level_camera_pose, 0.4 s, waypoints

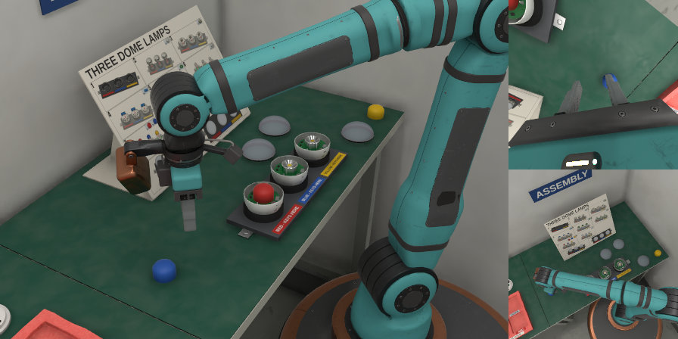R -118 708 888, 0 100 1, 18 1 -98, 45. Camera 1612, 0 57 82, 100 0 0
R471677472500600501518501402045

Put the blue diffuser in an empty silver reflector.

R459683461500600500517500401045
